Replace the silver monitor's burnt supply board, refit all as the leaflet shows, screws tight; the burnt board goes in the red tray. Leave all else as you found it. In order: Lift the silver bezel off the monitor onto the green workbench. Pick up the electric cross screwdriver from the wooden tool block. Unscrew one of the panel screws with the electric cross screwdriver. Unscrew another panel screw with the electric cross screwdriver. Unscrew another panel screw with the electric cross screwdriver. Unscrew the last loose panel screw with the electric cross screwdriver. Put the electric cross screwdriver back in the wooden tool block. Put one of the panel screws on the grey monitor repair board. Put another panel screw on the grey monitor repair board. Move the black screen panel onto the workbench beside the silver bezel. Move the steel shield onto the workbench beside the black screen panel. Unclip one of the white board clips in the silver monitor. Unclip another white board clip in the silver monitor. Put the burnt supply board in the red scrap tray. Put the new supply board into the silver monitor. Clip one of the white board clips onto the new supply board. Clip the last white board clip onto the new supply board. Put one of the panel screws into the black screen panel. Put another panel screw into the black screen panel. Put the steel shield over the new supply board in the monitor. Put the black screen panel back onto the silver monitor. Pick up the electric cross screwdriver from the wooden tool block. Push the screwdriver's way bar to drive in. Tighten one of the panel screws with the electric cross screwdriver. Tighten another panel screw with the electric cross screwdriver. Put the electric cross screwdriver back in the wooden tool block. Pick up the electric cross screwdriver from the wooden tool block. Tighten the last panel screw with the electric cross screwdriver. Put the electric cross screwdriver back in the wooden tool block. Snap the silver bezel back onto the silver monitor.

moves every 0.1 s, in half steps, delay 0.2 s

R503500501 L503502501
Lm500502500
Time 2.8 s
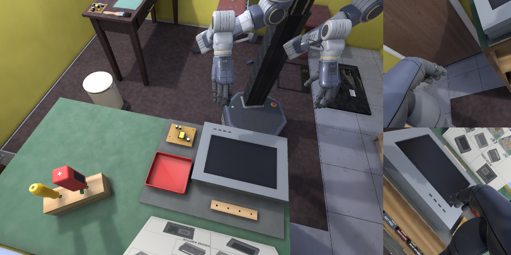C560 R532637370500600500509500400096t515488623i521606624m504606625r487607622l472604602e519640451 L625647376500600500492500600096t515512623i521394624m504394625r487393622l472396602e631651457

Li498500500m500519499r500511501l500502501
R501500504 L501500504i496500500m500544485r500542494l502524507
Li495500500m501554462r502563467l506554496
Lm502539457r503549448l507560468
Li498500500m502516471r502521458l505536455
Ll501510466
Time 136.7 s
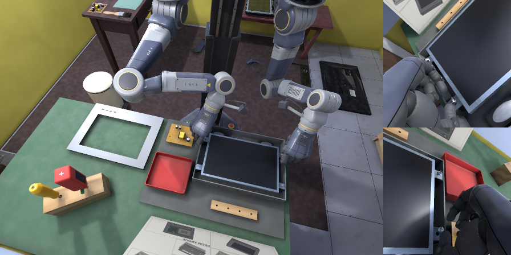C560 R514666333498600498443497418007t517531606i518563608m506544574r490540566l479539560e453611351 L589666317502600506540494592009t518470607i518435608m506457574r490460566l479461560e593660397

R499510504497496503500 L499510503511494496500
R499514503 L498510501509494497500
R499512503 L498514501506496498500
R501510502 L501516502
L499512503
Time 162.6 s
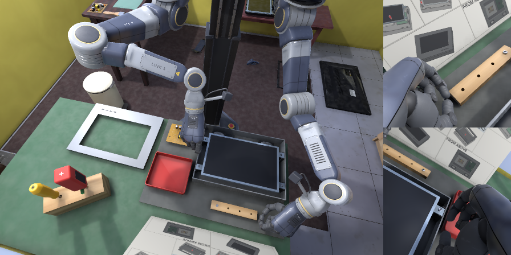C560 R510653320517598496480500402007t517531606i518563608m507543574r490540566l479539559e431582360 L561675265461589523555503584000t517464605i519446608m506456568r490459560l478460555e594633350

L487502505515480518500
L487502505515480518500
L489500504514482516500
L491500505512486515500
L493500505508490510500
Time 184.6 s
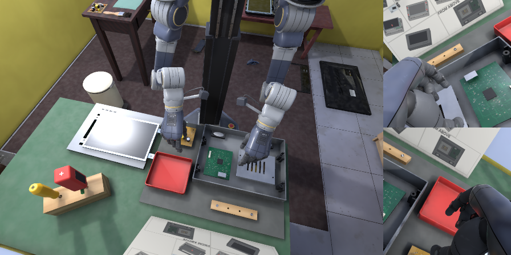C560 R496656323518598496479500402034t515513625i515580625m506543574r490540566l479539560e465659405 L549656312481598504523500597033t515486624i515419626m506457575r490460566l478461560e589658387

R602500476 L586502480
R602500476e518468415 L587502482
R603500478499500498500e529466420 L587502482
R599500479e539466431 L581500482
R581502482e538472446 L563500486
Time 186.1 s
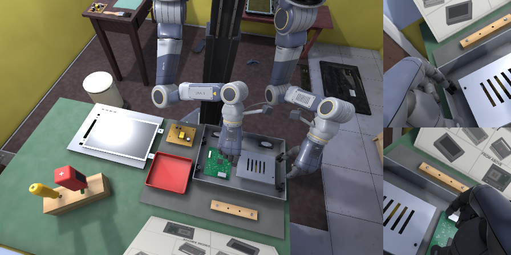C560 R542660313520598496479500402034t515513625i515580625m506543574r490540566l479539560e475647372 L585660303480598504522500598033t515486624i515419626m506457575r490460566l478461560e596657386

R513540500 L485538505500502500500
R519516500 L479516507
R515504499 L485506505
hold
R501500502499500498500
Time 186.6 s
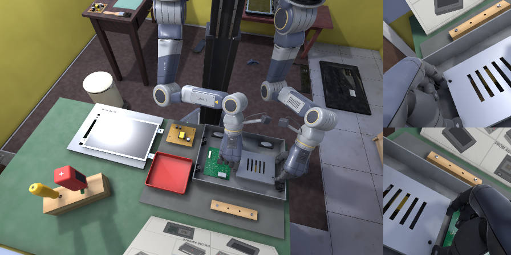C560 R545671312519598496478500402034t514513624i515580625m506543574r490540566l479539560e476650377 L582671304480598505522500598033t514486624i515419626m506457575r490460566l478461560e593659393

Li501501499
R501496502t503501500 L494496502t503501500
R501480502 L494480502
R497462503e498486477 L491462503500500500500
R477452508e488488483 L472452510t503500501
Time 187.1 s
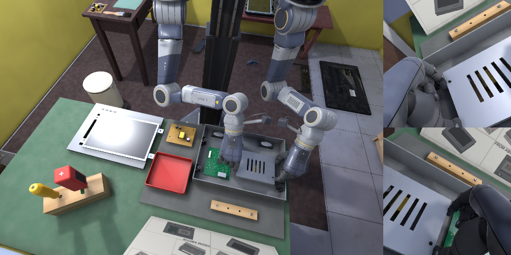C560 R545670312520598496478500402034t513513624i515580625m506543574r490540566l479539560e476650376 L582670304480598505522500598033t513487624i515420625m506457575r490460566l478461560e593659393

R454452514t504500500 L446452515i501500501
R428470519 L420470520t504500501
R409490524 L403490524
R403498526 L395498527t504500500
R403500526t505500500 L397500526t504500500
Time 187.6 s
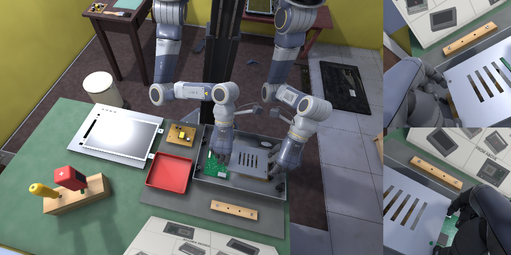C560 R532660314520598495478500402034t514513624i515580625m506543574r490540566l479539560e471650377 L569660306481598505521500598034t514487625i515419625m506457575r490460566l478461560e592659389

R405502526e480522573 L397500526i501501500
R407502525t505501500i501499500e490518572 L397500526t504500500
R405500526e503516569 L397500526
R405500526e514514563 L397500526
R407502525e520512555 L397500526t505500500
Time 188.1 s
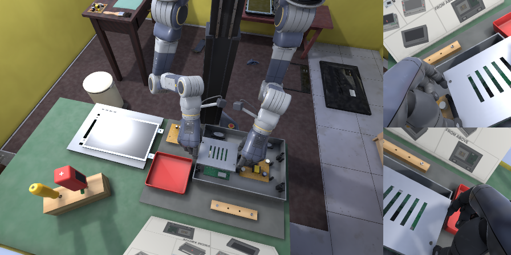C560 R505660320520598495478500402034t514513624i515580625m506543574r490540566l479539560e465658399 L542660312481598505522500598034t514487625i515420625m506457575r490460566l478461560e588659390

R407502525t505501501 L397500526
R407502525 L397498526
R407500525t506501501 L397498526t505500499
R407500525t506501500i501500501 L397500526e464480458
R407502525 L398500528
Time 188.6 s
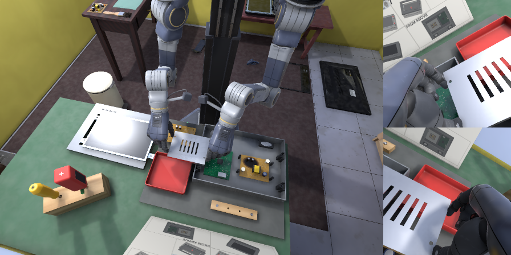C560 R478660326520598496478500402033t514513625i515580625m506543574r490540566l479539560e471661413 L515660318481598505522499598034t514487624i515420625m506457575r490460566l478461560e582656383

R407502525 L399500528
R407500525 L398498528t505500501
R408500527 L397498526
R409500524t506501500i501500499 L397498526t505499501
R409500524e453488500 L399498528
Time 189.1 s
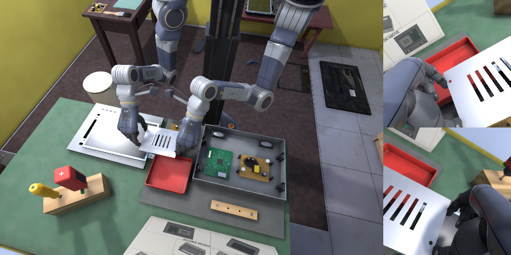C560 R451660332520598496478500402033t515513625i515580626m506543574r490540566l479539560e469661415 L488660324481598505522499598034t515487624i515420625m506457575r490460566l478461560e570650373

R409500524t506500500 L399498528
R411504525 L399502528i501500500
R421512522 L409508524
R452532515 L442526517
R485544505 L476538509t506500500
